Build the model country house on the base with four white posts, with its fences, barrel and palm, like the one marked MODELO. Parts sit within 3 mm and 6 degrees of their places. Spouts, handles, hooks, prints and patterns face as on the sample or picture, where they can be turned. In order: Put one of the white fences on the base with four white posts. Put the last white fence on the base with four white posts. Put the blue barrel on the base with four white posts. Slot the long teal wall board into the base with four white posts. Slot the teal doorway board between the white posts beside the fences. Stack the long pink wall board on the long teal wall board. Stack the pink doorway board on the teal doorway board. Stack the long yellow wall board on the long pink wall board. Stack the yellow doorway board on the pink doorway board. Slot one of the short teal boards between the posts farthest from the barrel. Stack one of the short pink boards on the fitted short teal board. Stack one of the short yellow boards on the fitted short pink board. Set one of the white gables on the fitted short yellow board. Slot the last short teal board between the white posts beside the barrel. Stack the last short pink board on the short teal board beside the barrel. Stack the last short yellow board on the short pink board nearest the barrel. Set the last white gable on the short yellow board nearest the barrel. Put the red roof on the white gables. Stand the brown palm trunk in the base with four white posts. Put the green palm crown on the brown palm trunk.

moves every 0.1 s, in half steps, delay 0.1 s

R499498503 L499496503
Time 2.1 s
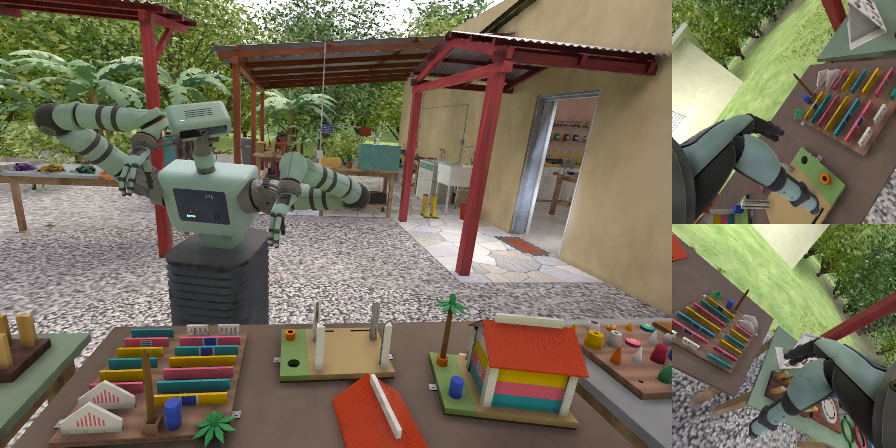C516 R367548486500600500489500401081t513490603i518589604m503590605e295507515 L466571467500600500511500599081t513510603i518411604m503410605e520554537

R497494504 L499492503
R498484505e501488506 L498484505e500480504
R498474505e502472513 L498474505e501462511
R499466507497500499500e501462515 L499464507497500499500e500448513
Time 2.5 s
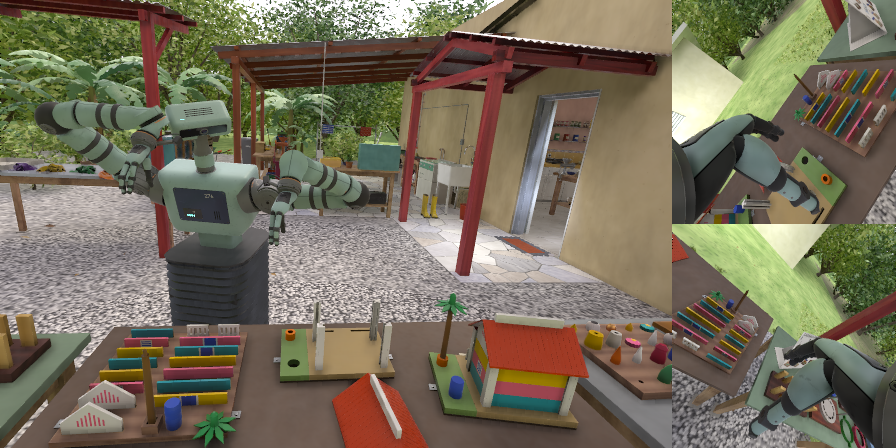C516 R367545487499600500489500401081t513490603i518589604m503590605e295503517 L466568467500600500511500599081t513510603i518411604m503410605e520550538

R499460507e501456517 L499458507e499436516
R498454505e502454519 L498454505e497426517
R498448501e502454519 L499446503e495424513
R497452499e503456516 L498452501e497430512
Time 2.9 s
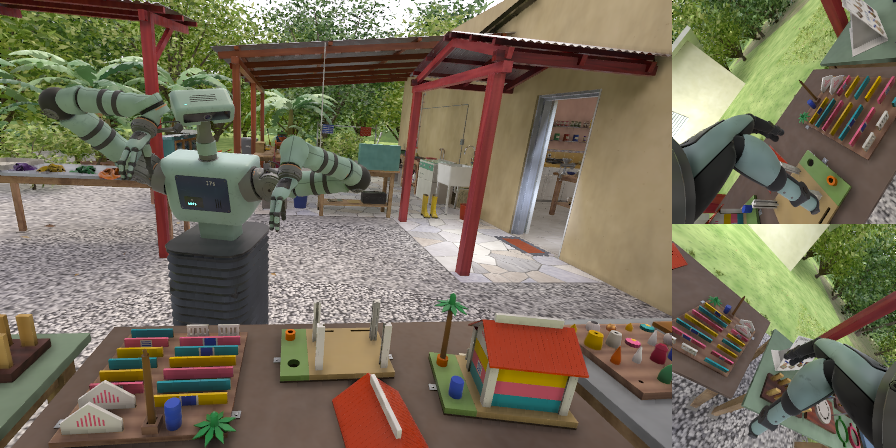C516 R368537488500600499489499401081t513490603i518589604m503590605e295495521 L466559468500600499511501599081t513510603i518411604m503410605e519540541

R498456501e502456514 L496454502e495430513
R497462504e502458513 L497458504e496430515
R497458504e502456513 L499456503e494428516
R497454504e504456514 L499454503e492422517
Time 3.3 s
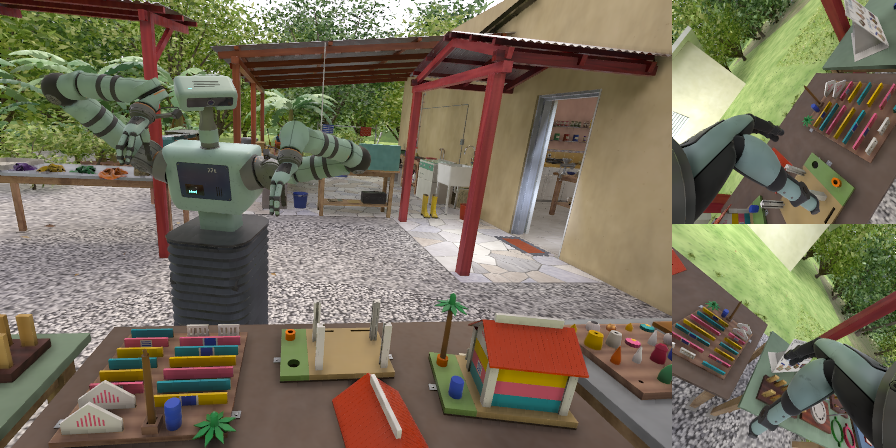C516 R368526487500600499489499401081t513490603i518589604m503590605e296482525 L466548468500600499511501599081t513510603i518411604m503410605e518520545

R496458502e503460512 L497458504e492422517
R498462501e502460510 L497462504e490424516
R498464501e504460509 L499462503e488420517
R498460501e502460510 L499458503e486414518
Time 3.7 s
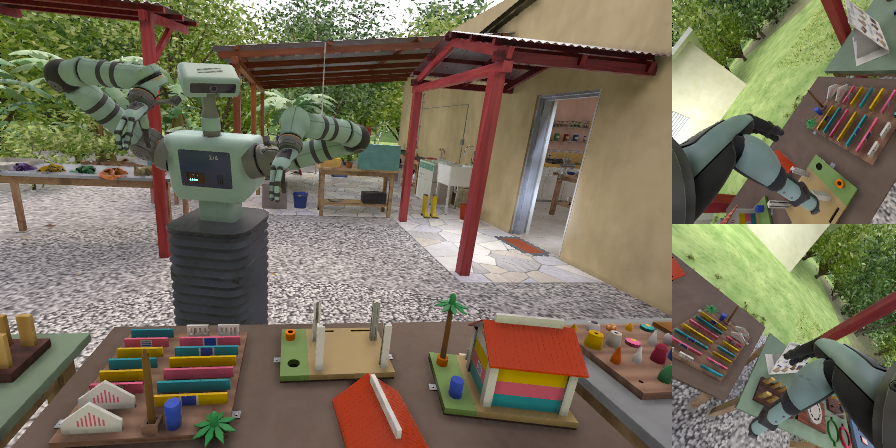C516 R368517487500600499489499401081t513490603i518589604m503590605e297473528 L466540468500600499511501599081t513510603i518411604m503410605e516503548

R498460501e502460510 L499458503e484412517
R497458504e502458510 L499456503e479412517
R497458504e502460510 L499458503e478414515
R498458501e504460509 L499458503e476418511
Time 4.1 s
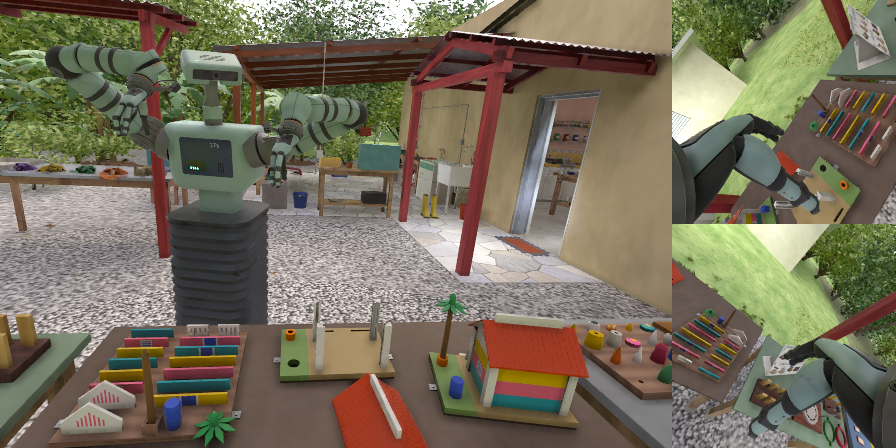C516 R368508487500600499489499401081t513490603i518589604m503590605e297464531 L466531468500600499511501599081t513510603i518411604m503410605e512484552

R498462501e503462507 L498460501e479424508
R496462502e503460507 L498460501e480428505
R496456502e503458507 L499456503e480430505
R498456501e503458507 L497456504e482434504
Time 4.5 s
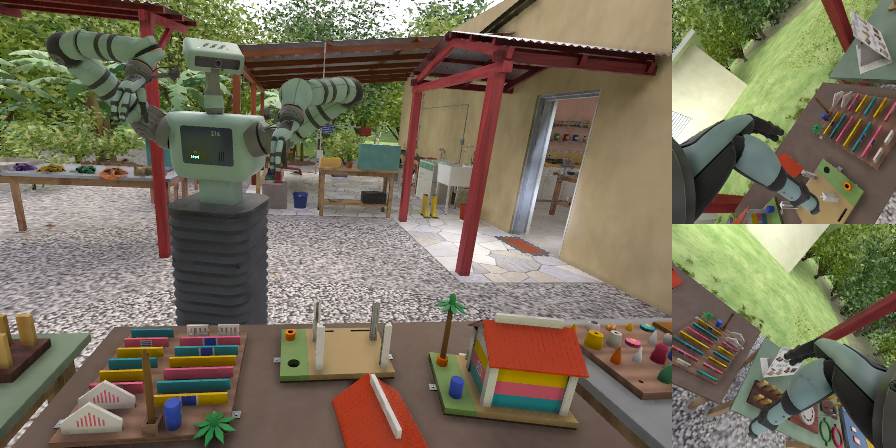C516 R368501487500600499489499401081t513490603i518589604m503590605e298457532 L466524468500600499511501599081t513510603i518411604m503410605e509472553

R498460501e503458507 L497458504e483438501
R496460502500500500500e503460505 L498458501500500500500e485440501
R498458501e503460505 L498458501e485442501
R498460501e504460505 L499460503e487446500
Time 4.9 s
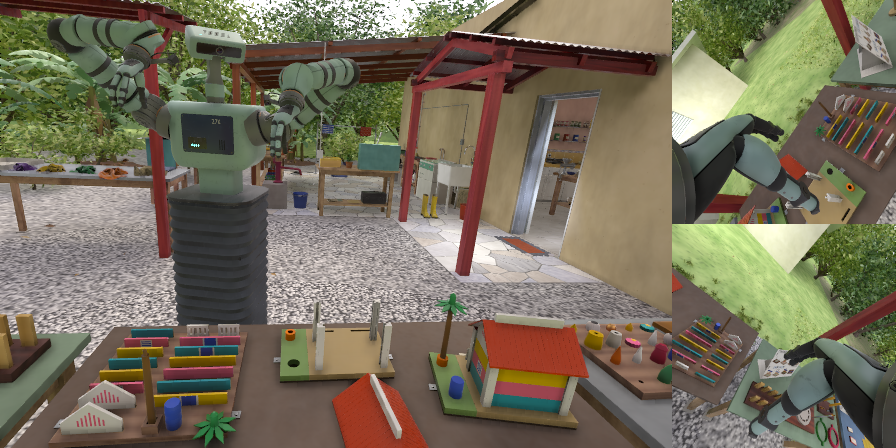C516 R368491487500600500489500401081t513490603i518589604m503590605e299445534 L466514468500600500511500599081t513510603i518411604m503410605e504454554

R496464502e502460504 L499462503e488448499
R496468502e501460502 L496468502e488446497
R498476501e502470499 L496476502500500500500e488458494
R498486501e502484499 L499486503e492478497
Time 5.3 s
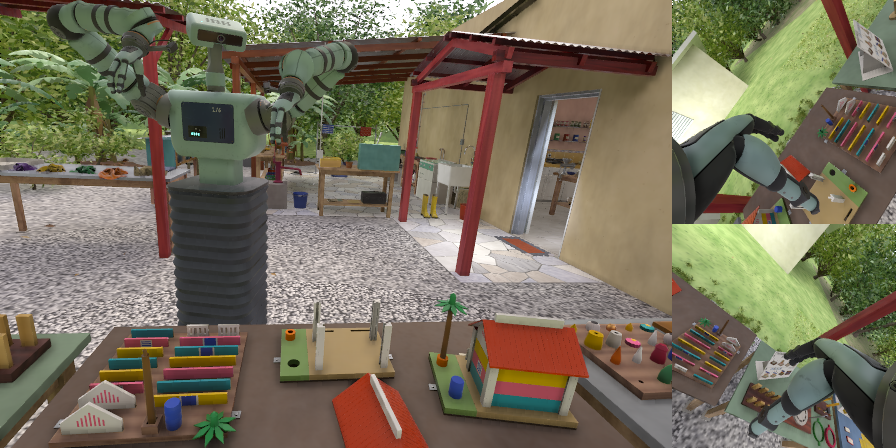C516 R368485486500600499489499401081t513490603i518589604m503590605e299438535 L466508467500600500511500599081t513510603i518411604m503410605e502445554

L499494503
hold
R497496504
R498496505500500500500
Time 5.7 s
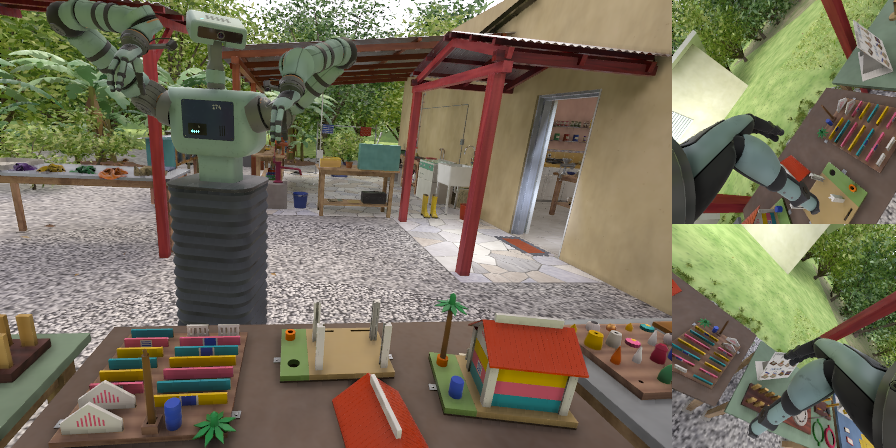C516 R368485486500600500489500401081t513490603i518589604m503590605e299436535 L466507467500600500511500599081t513510603i518411604m503410605e501443554

L497494504
R497498504 L497498504
R496506502e501506502 L497506504e492504497
R496516502e502514504 L496514502e491512500
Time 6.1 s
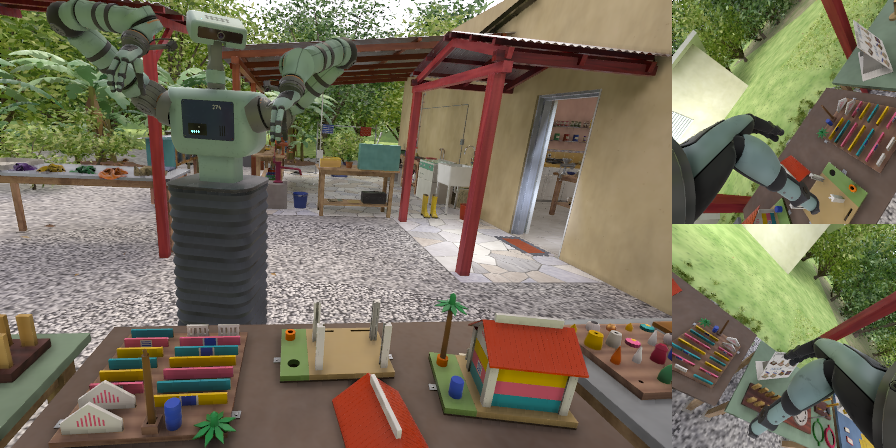C516 R367486486500600500489500401081t513490603i518589604m503590605e299437535 L466508467500600500511500599081t513510603i518411604m503410605e501443554

R499514503e502514504 L496512502e494516501
R499500503 L499502503e496506502
hold
hold
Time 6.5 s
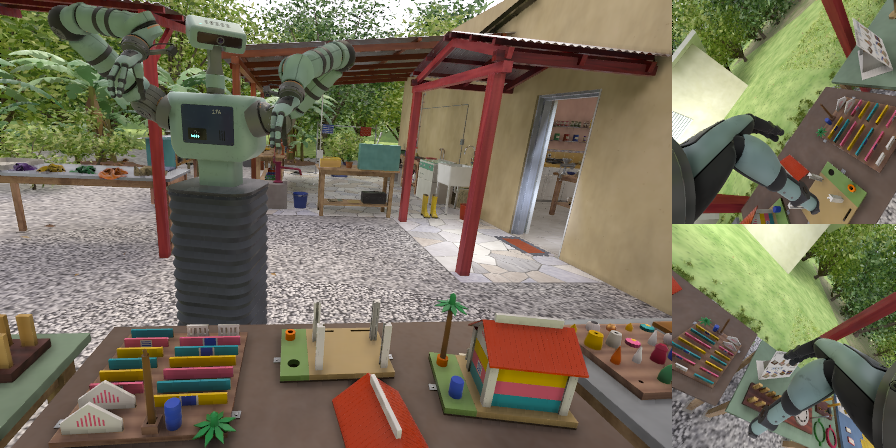C516 R368488486500600500489500401081t513490603i518589604m503590605e300439536 L466511467500600500511500599081t513510603i518411604m503410605e500445554

hold
hold
B500500501
B502501505
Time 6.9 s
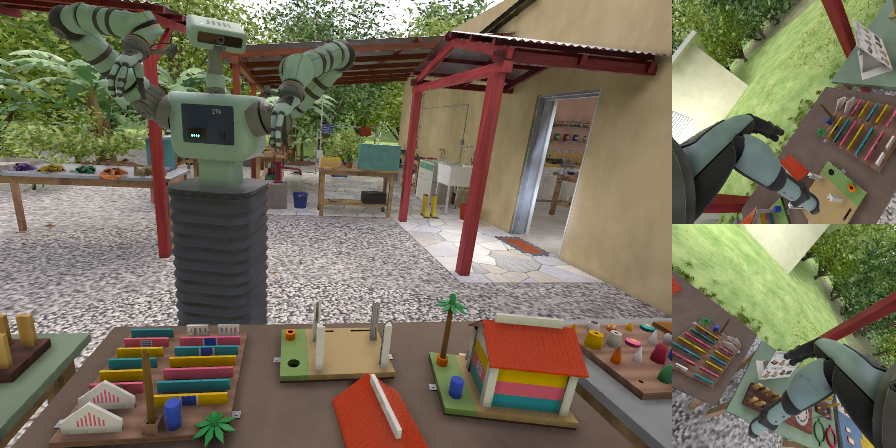C516 R368488486500600500489500401081t513490603i518589604m503590605e300439536 L466510467500600500511500599081t513510603i518411604m503410605e500444554

B504502512
B506504521
B508505529
B511507536
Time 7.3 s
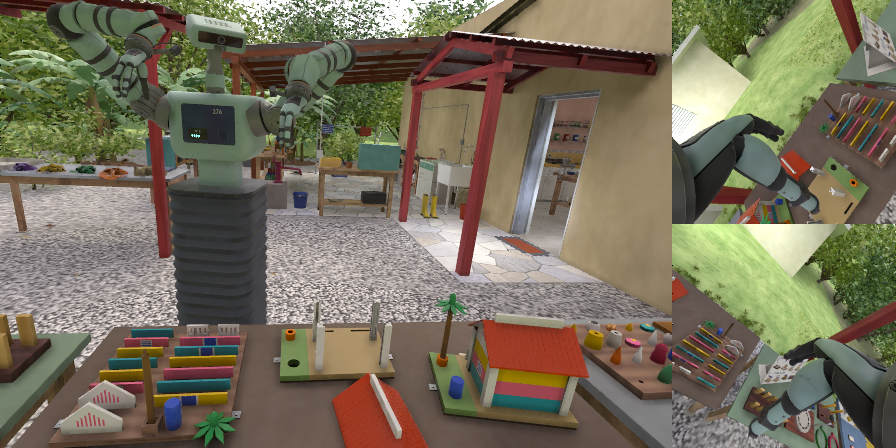C516 R374488483500600500495500400081t513490603i518589604m503590605e304439528 L474510470500600500505500600081t513510603i518411604m503410605e503444558

L501496502 B513508543
B514509549
B516510555
B518512561
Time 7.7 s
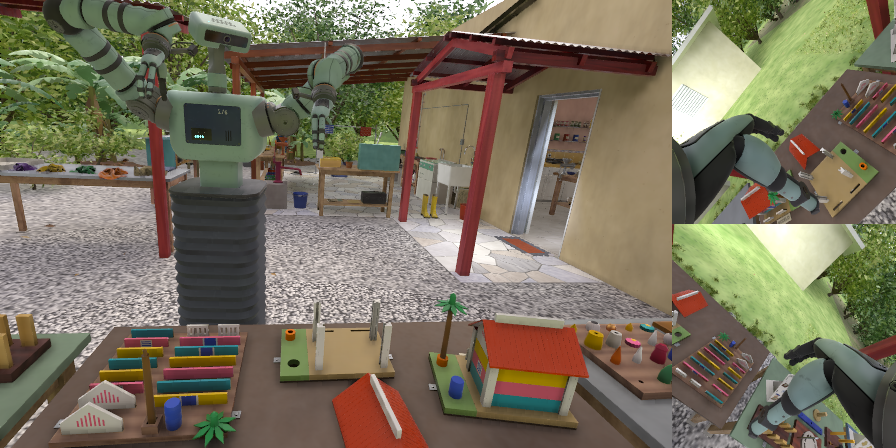C516 R391488476500600500508500400081t513490603i518589604m503590605e313439514 L491510475500600500492500600081t513510603i518411604m503410605e507444565

B519513567
B520514571
B521515574
B522515577
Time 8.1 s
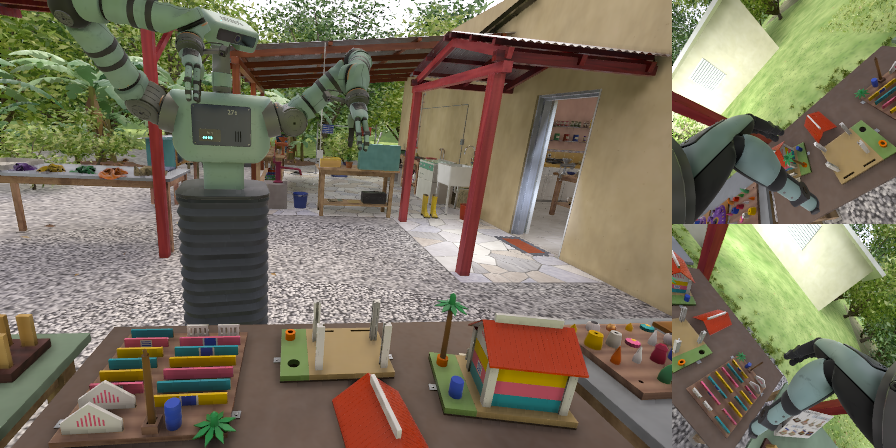C516 R423488469500600500532500405081t513490603i518589604m503590605e341439486 L520510492500600500469500595081t513510603i518411604m503410605e516444586

B523515579
B523516581
B523516582
B523516581
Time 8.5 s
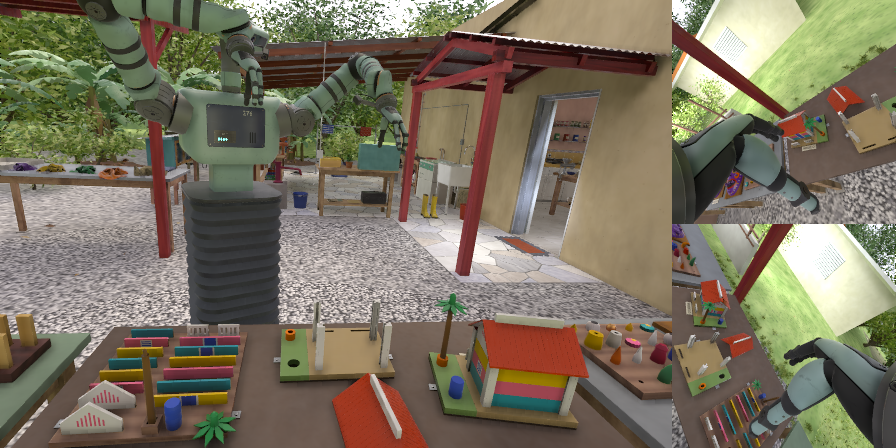C516 R453488469500600500551500414081t513490603i518589604m503590605e364438471 L542510513500600500449500586081t513510603i518411604m503410605e518444601

B523516580
B522516578
B522515577
B521514573
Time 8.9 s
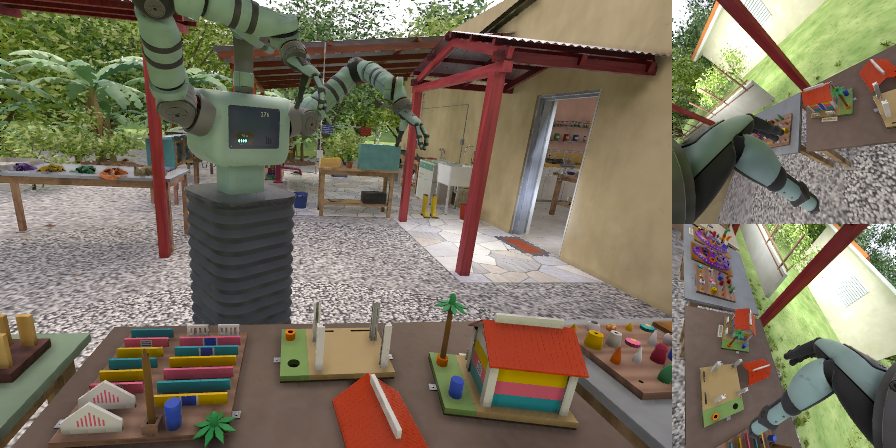C516 R489488480500600500573500431081t513490603i518589604m503590605e409438456 L564510547500600500427500569081t513510603i518411604m503410605e515445627

B520513569
B518512564
B517511559
B516510553
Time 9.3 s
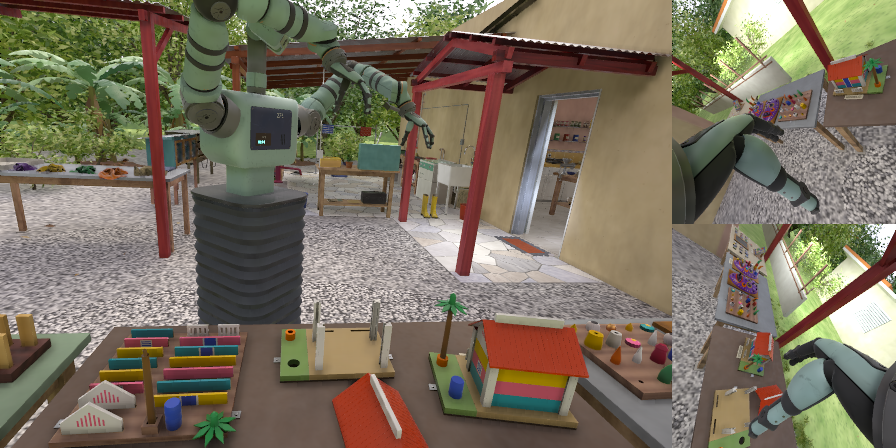C516 R513488493500600499585500447081t513490603i518589604m503590605e439438453 L573510574500600500415500553081t513510603i518411604m503410605e509445642

B514509546
B511508539
R495498498 B509506533
B507504526
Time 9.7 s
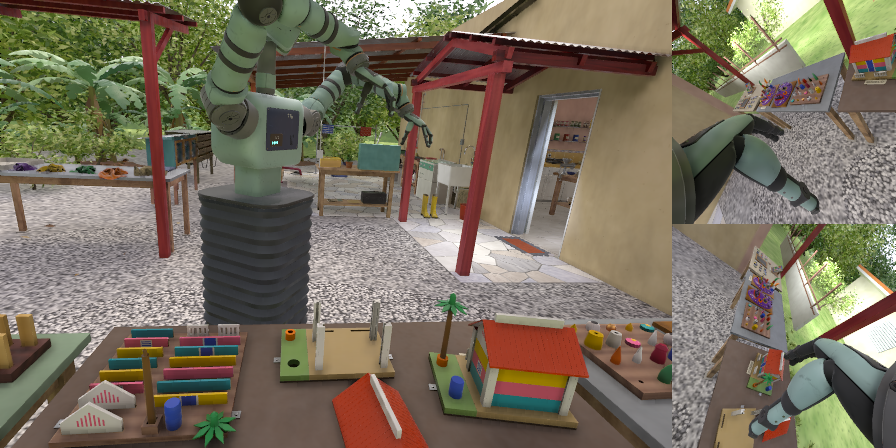C516 R527488504500600499591500459081t513490603i518589604m503590605e458438455 L576510591500600500409500542081t513510603i518411604m503410605e504444651

B505503517
B503502509
hold
hold
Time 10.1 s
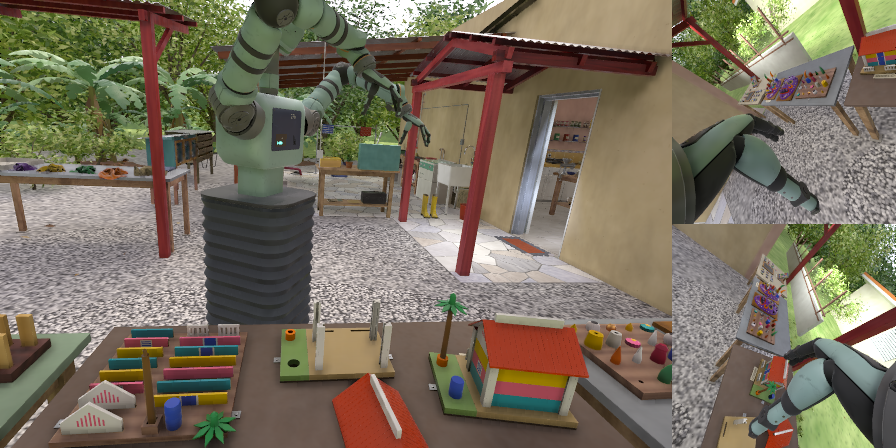C516 R530488507500600499592500462081t513490603i518589604m503590605e463439456 L576510596500600500408500538081t513510603i518411604m503410605e502444654

hold
hold
hold
hold
R498500501503500501500
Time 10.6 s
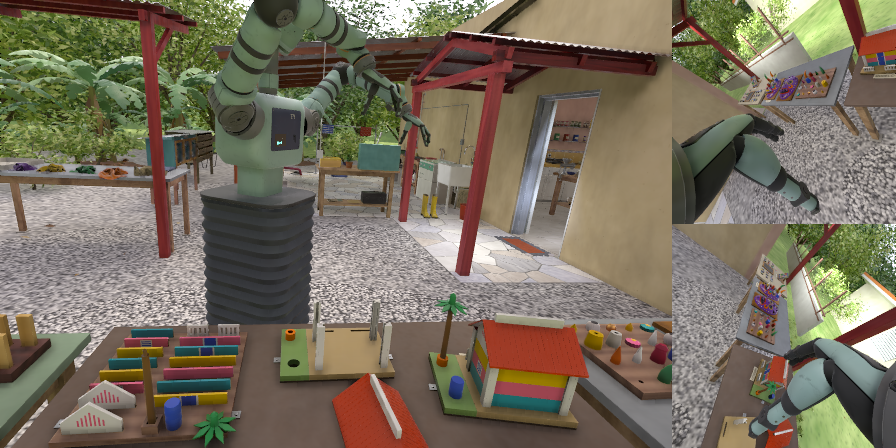C516 R530488507500600500592500462081t513490603i518589604m503590605e463439456 L576510596500600500408500538081t513510603i518411604m503410605e502444654

R497506504505502502500
R498516510513504505500
R498528519521504508500
R498538528530506512500
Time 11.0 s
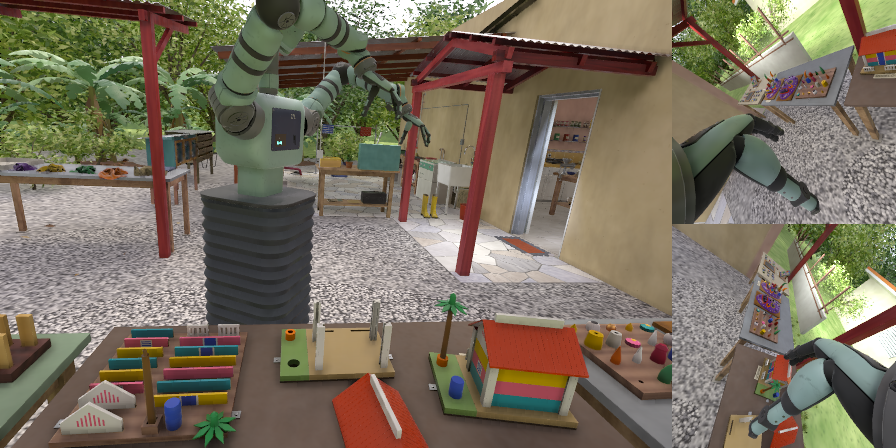C516 R530491510497600507592505460081t513490603i518589604m503590605e466442455 L576510596500600500408500538081t513510603i518411604m503410605e502444654

R499546536537510518500e530538488
R498552543543514522500e532546487
R494554549551520524500e533560482
R491554555558526530500
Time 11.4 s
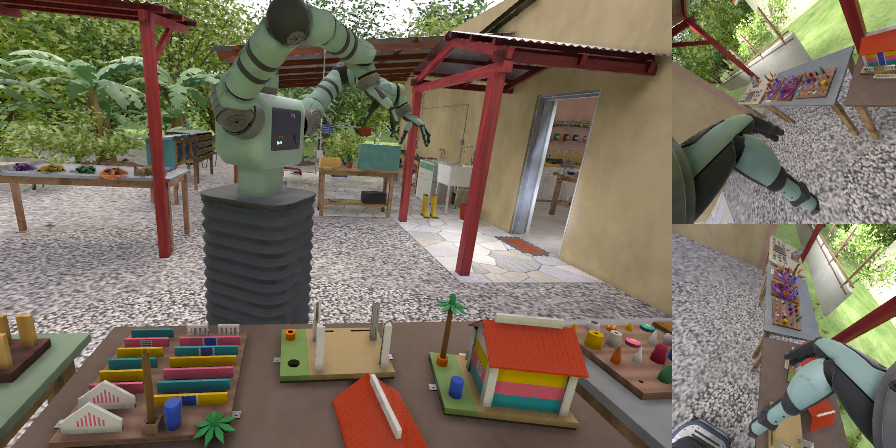C516 R530502519485592537585531457081t513490603i518589604m503590605e473452452 L576510596500600500408500538081t513510603i518411604m503410605e502445654

R491550560564530536500
R492544562572536544500
R492536563577542550500e525610477
R492528562578542556500e514616478
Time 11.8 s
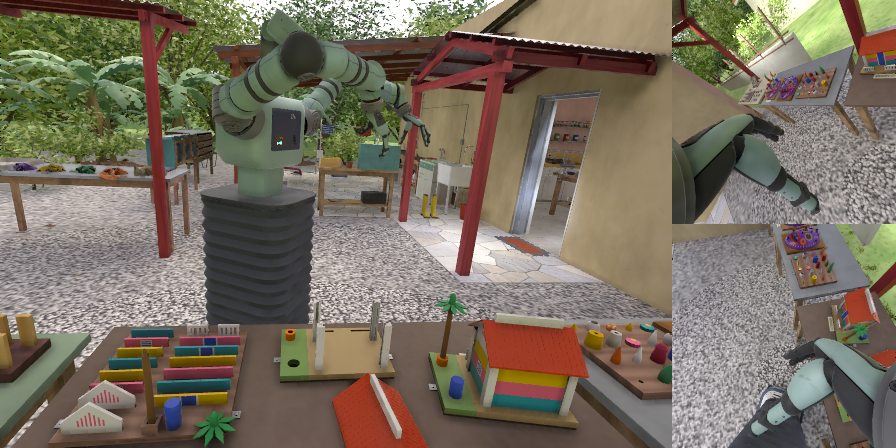C516 R529511533477562575563568463081t513490603i518589604m503590605e479468448 L576510596500600500408500538081t513510603i518411604m503410605e502445654

R488518559580538557500e504626480
R485506553585538557500
R489490538587538558500
R499482516589540562500
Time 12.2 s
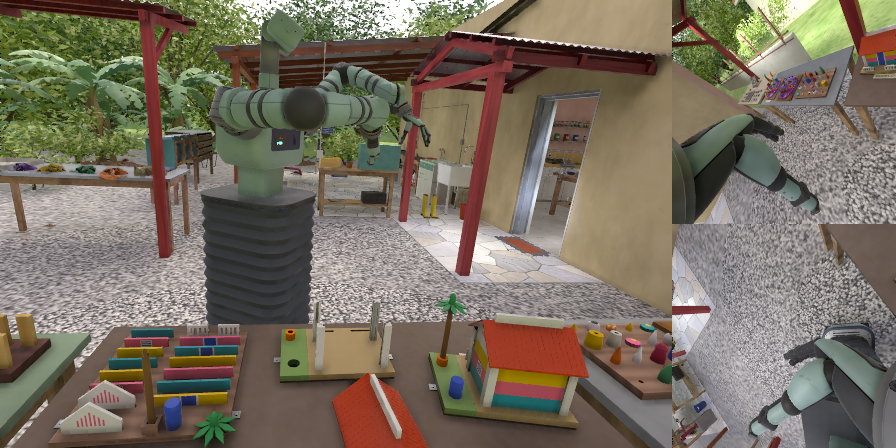C516 R527513547491500600519598502081t513490603i518589604m503590605e480494444 L576510596500600500408500538081t513510603i518411604m503410605e502445654

R512480492592544567500
R523486465593548571500
R533500434593550575500
R538522407595552579500
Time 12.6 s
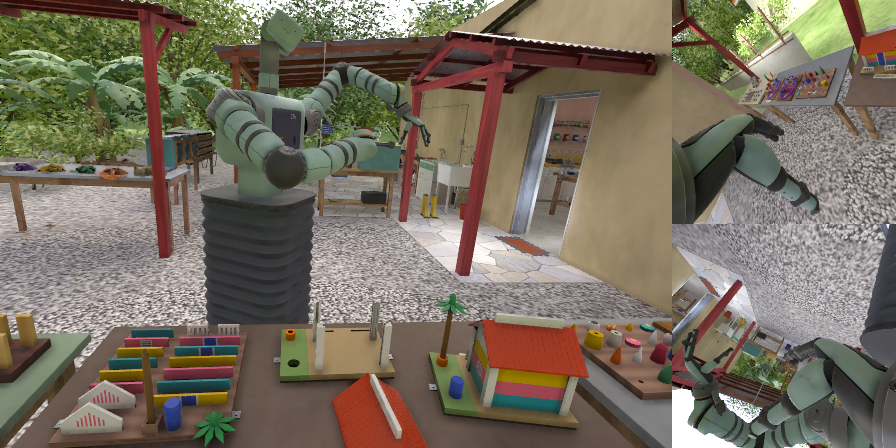C516 R533508543546441567482567572081t513490603i518589604m503590605e464534446 L576510596500600500408500538081t513510603i518411604m503410605e502445654

R534548384596554581500
R523578365596556581500
R503608352596558581500
R478632351594560577500
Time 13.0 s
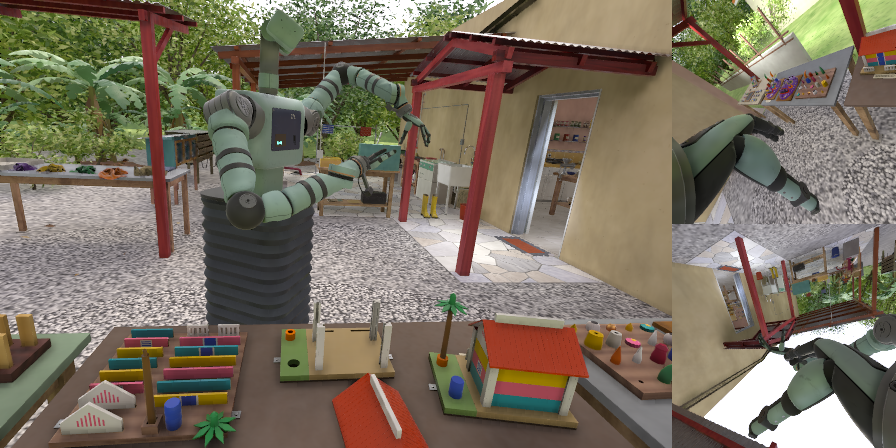C516 R542522514593463498500493600081t513490603i518589604m503590605e436557456 L576510596500600500408500538081t513510603i518411604m503410605e502444654

R449652356591562574500
R419664366589562571500e358534583
R393664376590564564500e365516588
R369658387595570552500e373504600
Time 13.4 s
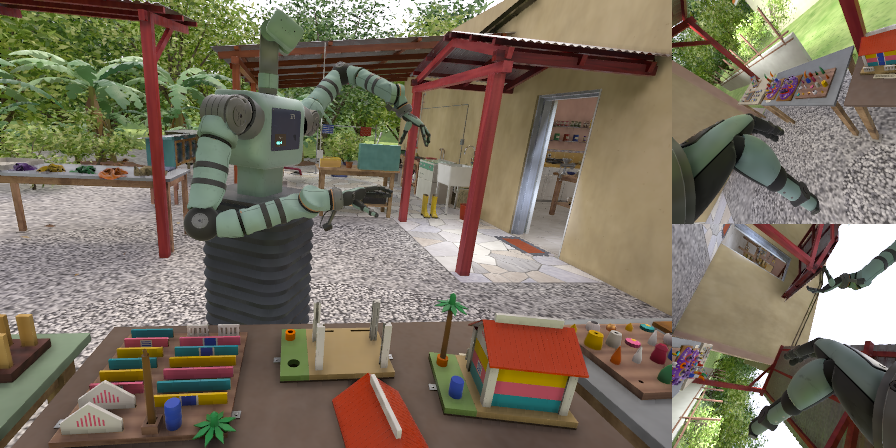C516 R529559482582535455557449564081t513490603i518589604m503590605e406565473 L576510596500600500408500538081t513510603i518411604m503410605e503444653

R349646397597578541500e385492608
R333632409590584531500e397480609
R319616426578586525500e408468605
R312598443568586521500e422460601
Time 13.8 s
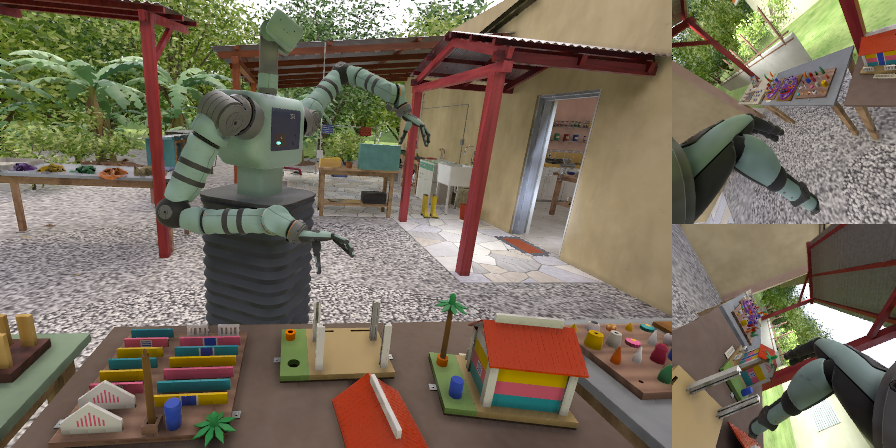C516 R499589463544581461586450492081t513490603i518589604m503590605e387562489 L576510596500600500408500538081t513510603i518411604m503410605e503444653

R309580457557584517500e436454594
R313562469544580514500e447452585
R322546480535574514500e456452576
R340530489526566512500e467456566
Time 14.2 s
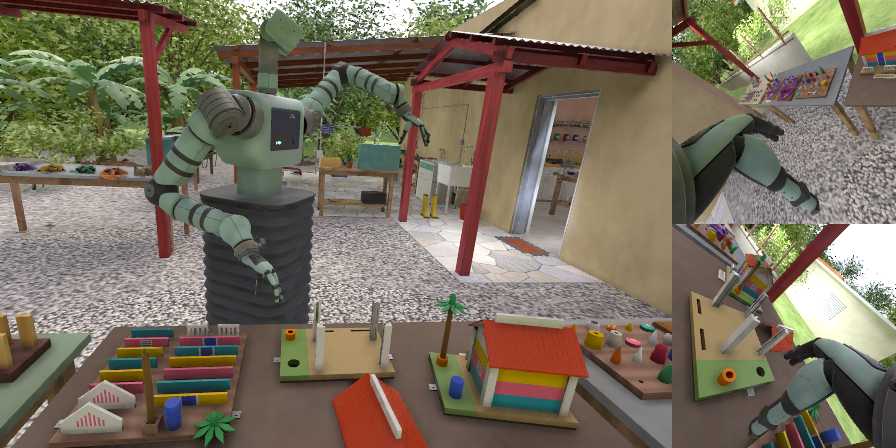C516 R451610453513598487558482421081t513490603i518589604m503590605e368549513 L575510596500600500408500538081t513510603i518411604m503410605e503444653

R361518495519558511500e476460556
R381510501513548509500e484464545
R406502502509538509500e488470536
R433498503505528506500e494480525
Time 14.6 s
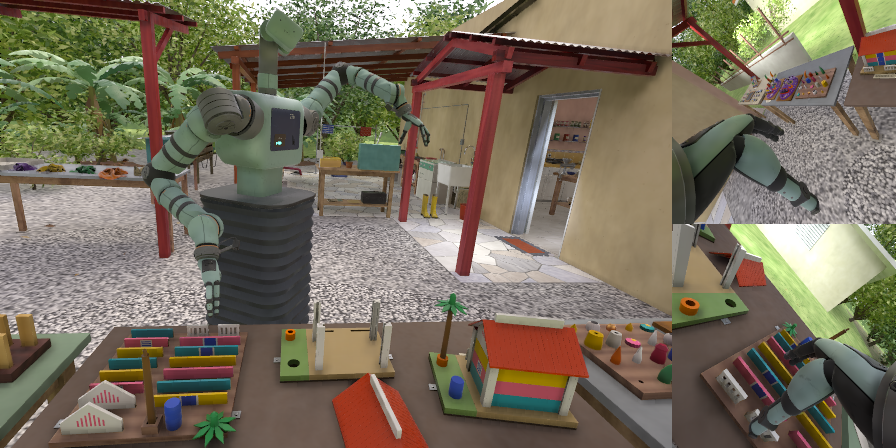C516 R422614453503600498522498403081t513490603i518589604m503590605e364541522 L575510596500600500408500538081t513510603i518411604m503410605e503444653

R461498501502518504500e496490515
R484498499e501498506
R497498499
R501498497501500502500
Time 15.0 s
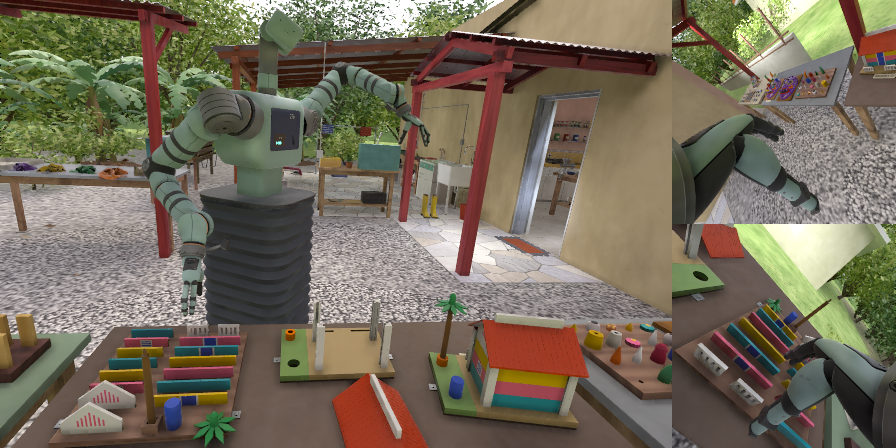C516 R414614454501600500512500401081t513490603i518589604m503590605e363539525 L575510596500600500408500538081t513510603i518411604m503410605e503444653

hold
Rt500501500i500499500m500499500
R504510500t500506501i500494501m500493500e500504491
R511526499t500511501i500489501m500488500e500510480
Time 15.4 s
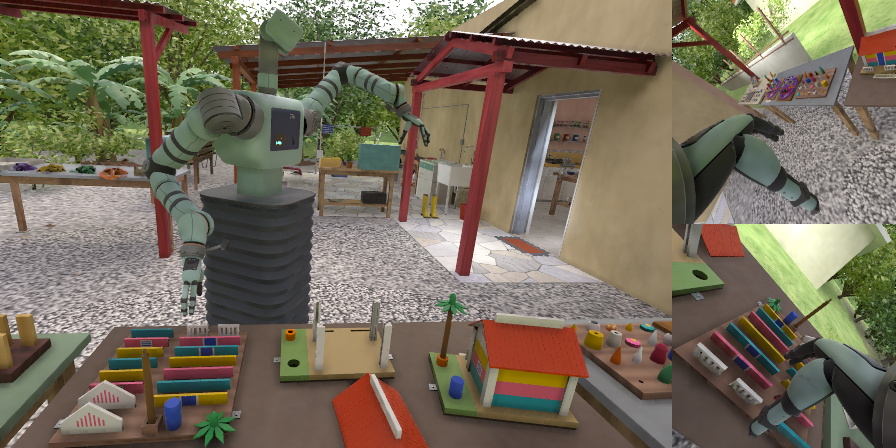C516 R414614454500600500511500401081t513490603i518589604m503590605e363540524 L575510596500600500408500538081t513510603i518411604m503410605e503444653

R513534498t500515501i500486501m500488500e501512473
R513532498t500513500i500488500m500488500e500512471
R508520498t500512500i500489500m500488500e499508478
Rt500512500i500489500m500488500e498502492
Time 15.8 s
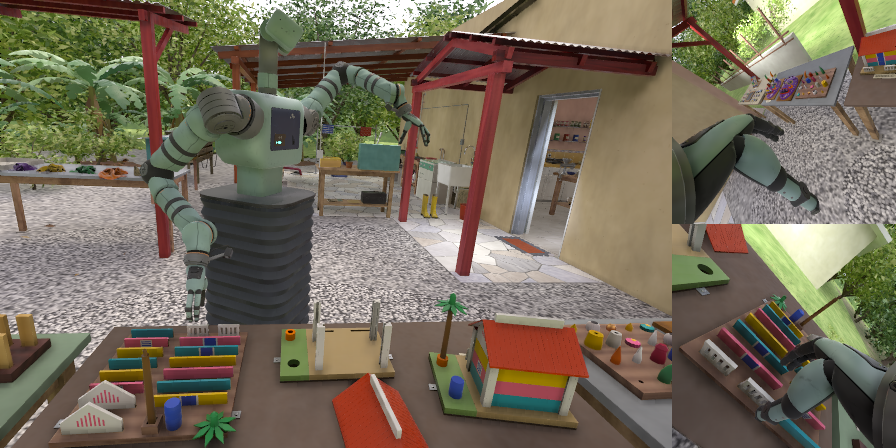C516 R417621454500600500512500401055t513506605i518572606m503574605e363542518 L575510596500600500408500538081t513510603i518411604m503410605e503444653

R502498499t500513500i500488500m500488500
Rt500511500i500488500m500488500
Rt500510500i500494500m500489500
Rt500503500i500494500m500495500
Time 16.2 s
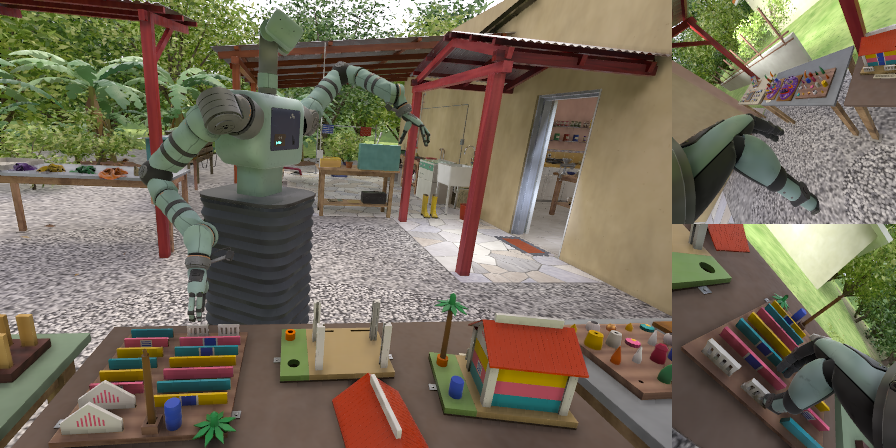C516 R417622454500600500512500401027t513519605i518559606m503559605e363543518 L575510596500600500408500538081t513510603i518411604m503410605e503444653

Rt500504500m500497500
Rt500504499i500494499m500498499
R499496498t500500499i500499500m500499500
Rt500501500
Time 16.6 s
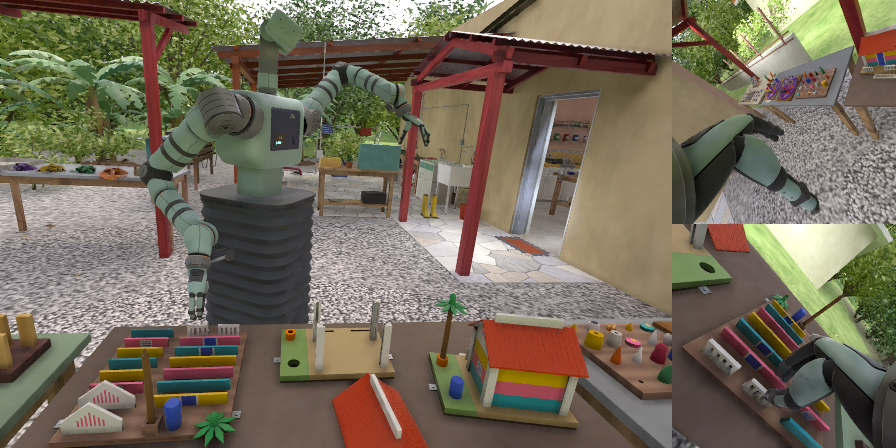C516 R417621454500600500512500401017t513524604i518553605m504555605e363542518 L575510596500600500408500538081t513510603i518411604m503410605e503444653

R501498497500498500500
hold
R500504500
R500522500e500506487
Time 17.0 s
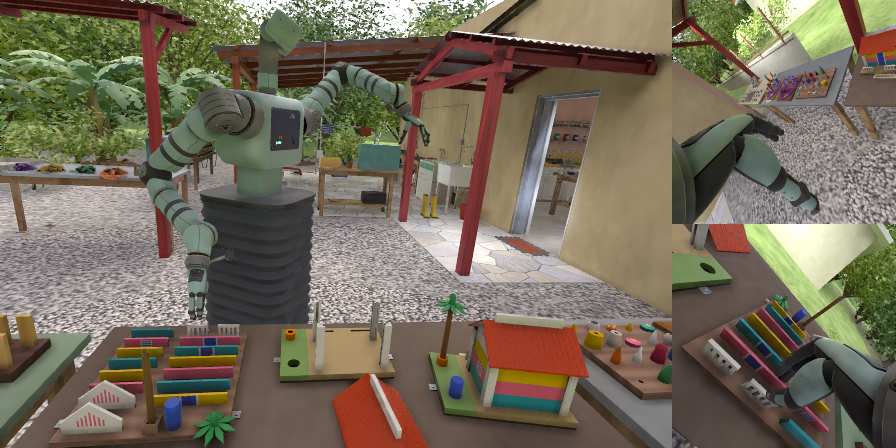C516 R417621454500600500512500401017t513524605i518554606m504555605e363542518 L575510596500600500408500538081t513510603i518411604m503410605e503444653

R500538500t500504500i500495500m500496500e502510477
R502540499t500505500i500494500m500495500e506514480
R502532499t500505500i500493500m500495500e507512481
R500520500t500505500i500493500m500494500
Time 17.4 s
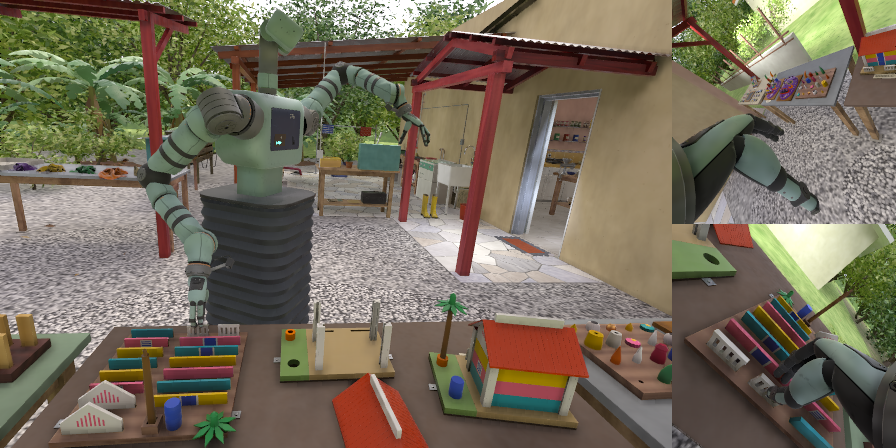C516 R417629454500600500512500401010t513528605i518550606m504551606e364545513 L575510596500600500408500538081t513510603i518411604m503410605e503445653

Rt500505500i500493500m500494500
Rt500505500i500494499m500494500
Rt500502499m500498499
Rt501507498i499495498
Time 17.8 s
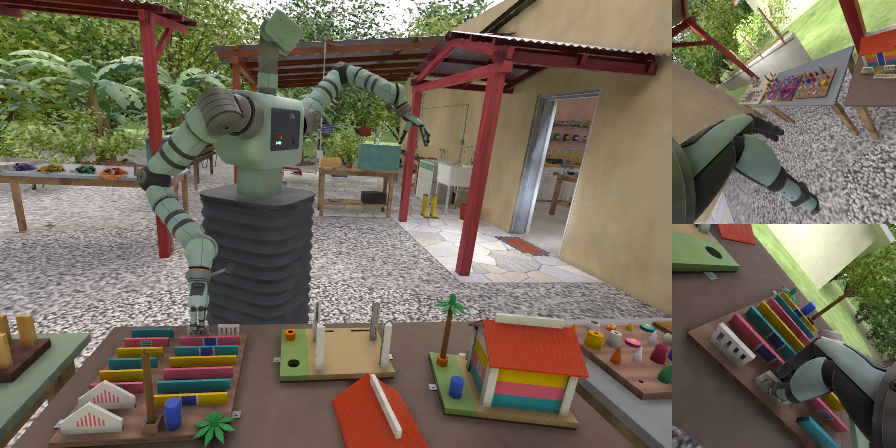C516 R417631454500600500512500401003t513529606i518544606m503545606e365545513 L575510596500600500408500538081t513510603i518411604m503410605e503444653

Rt501513495i499494497m500499498
R499496498t501516494i499494497m500497498
R500488500t501515495m500498499
R502466499t501513495
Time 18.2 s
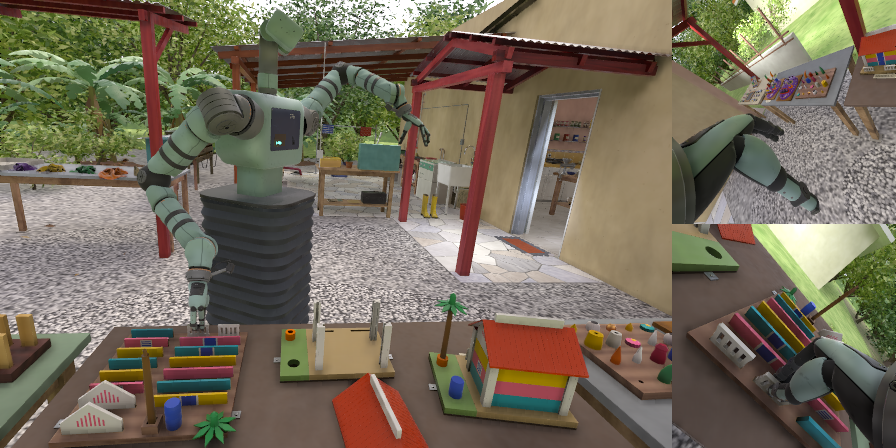C516 R417631454500600500512500401002t512530605i517543606m503545604e364545513 L575510596500600500408500538081t513510603i518411604m503410605e503444653

R509446500
R526428503
R546416505e495494503
R563416508e505508491
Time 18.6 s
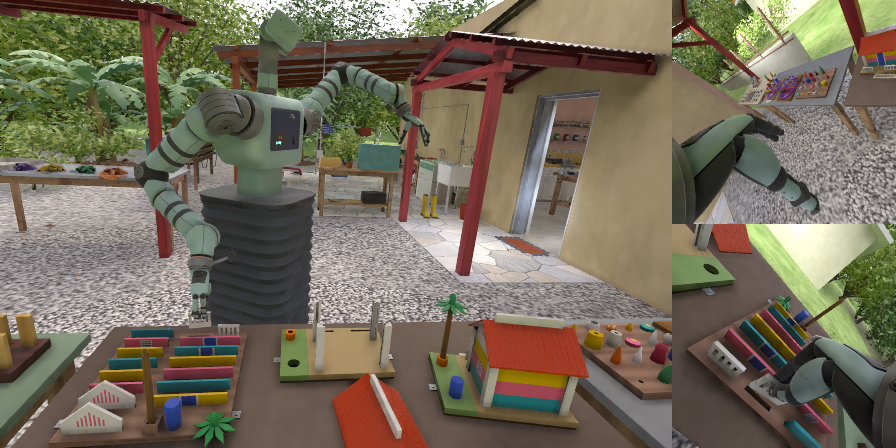C516 R420620454500600500512500401002t511529604i517542605m503546605e362542515 L575510596500600500408500538081t513510603i518411604m503410605e503444653

R575422509t504513496i500495498m500497498e521526488
R583430507e534542479
R588440509e546552467
R596452512e565562465
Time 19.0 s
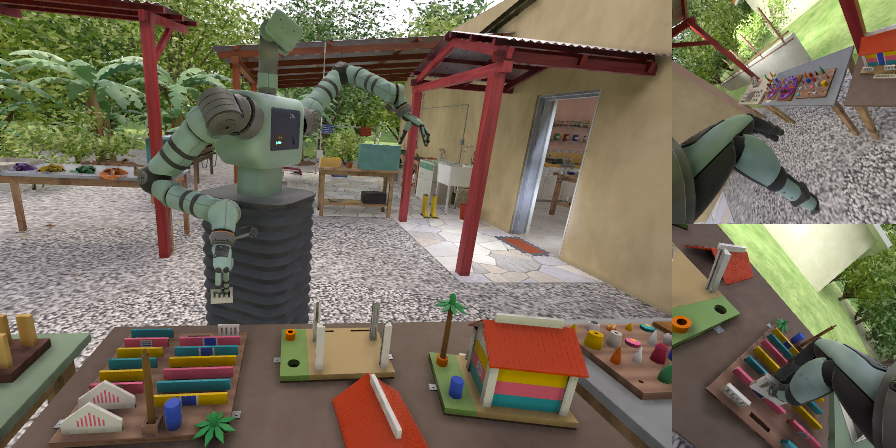C516 R436603456500600500512500401002t512529605i517542605m503545604e366547512 L575510596500600500408500538081t513510603i518411604m503410605e503444653

R601464512e580566458
R603476513e589564449
R605486512e596556446
R607496511e600544446
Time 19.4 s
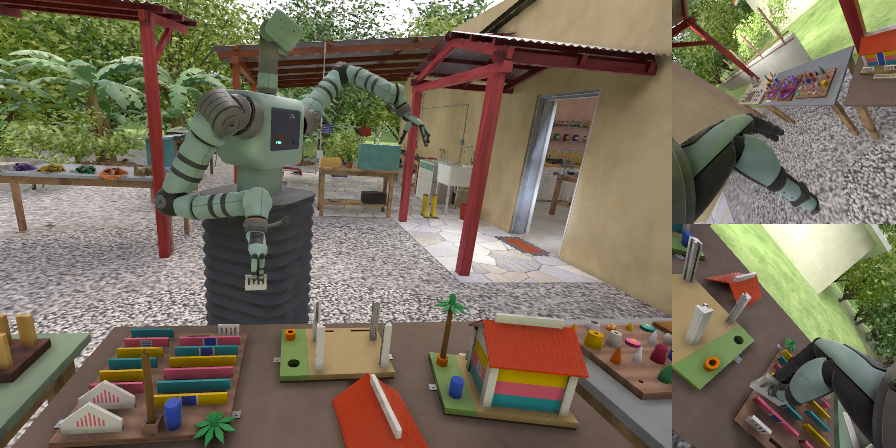C516 R461595460500600500512500401002t512529605i518542605m503545604e389564499 L576510596500600500408500538081t513510603i518411604m503410605e503444653

R605506512e599532447
R603516511e596524450
R596528510e588516463
R582542510e573508472
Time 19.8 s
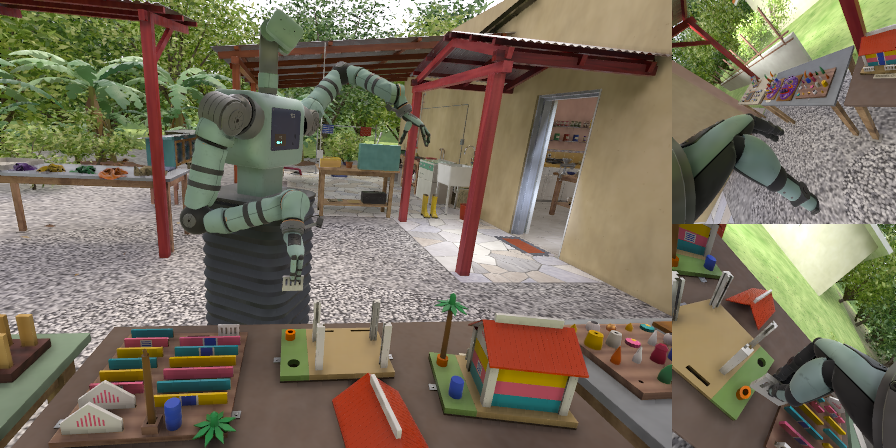C516 R484598462499600500512500401002t512529605i518542605m503545604e411570489 L576510596500600500408500538081t513510603i518411604m503410605e503444653

R566552509e556502478
R547556506e540500481
R531560505e527498483
R519566502e518498483
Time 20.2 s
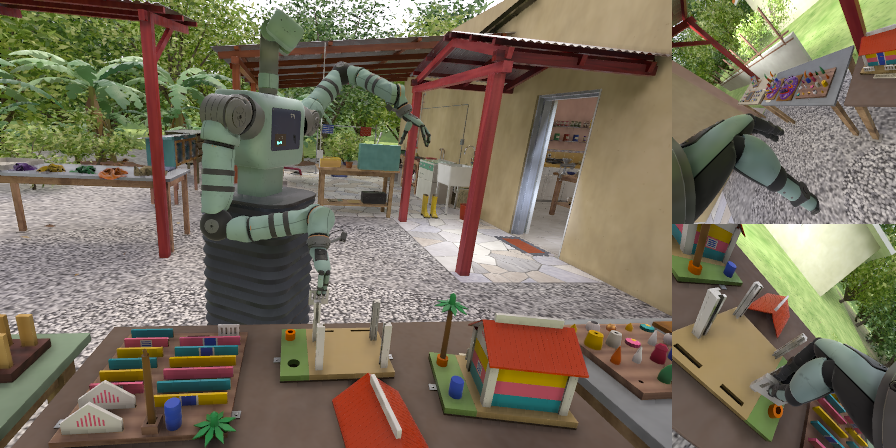C516 R497608464499600500512500401002t512529605i518542605m503545604e420570486 L576510596500600500408500538081t513510603i518411604m503410605e503444653

R512564501e515498484
R504558500e509498487
R500544500
R498522501
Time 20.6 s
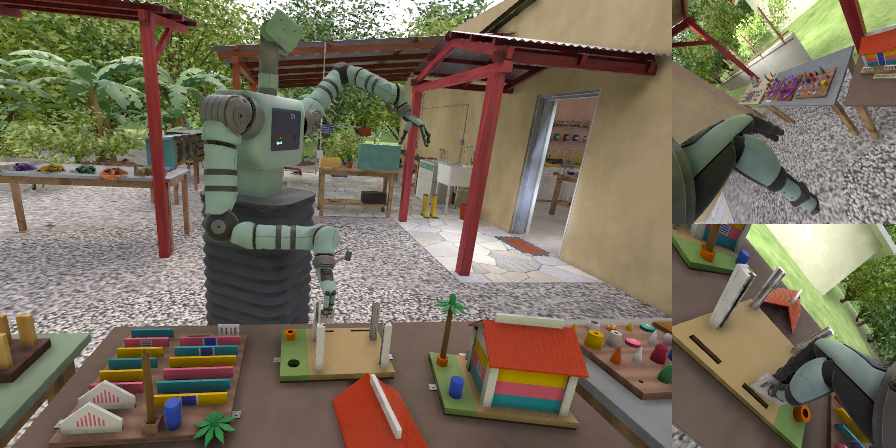C516 R501624465499600500512500401002t512529605i518542605m503545604e424570482 L576510596500600500408500538081t513510603i518411604m503410605e502444653

hold
R497496499
hold
hold
hold
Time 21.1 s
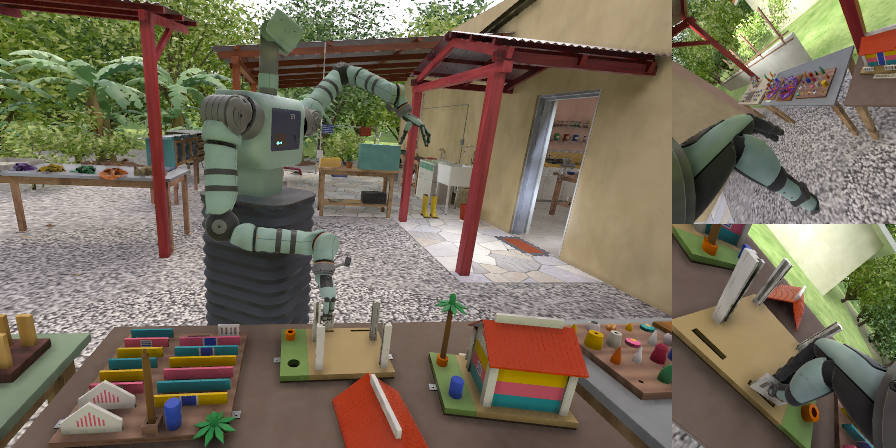C516 R501625465500600500512500401002t512529605i518542605m503545604e424570482 L576510596500600500408500538081t513510603i518411604m503410605e503444653

R498496501
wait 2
R497500499499508498500
R496502497498514496500
R496500497498518496500t504514495i500496498
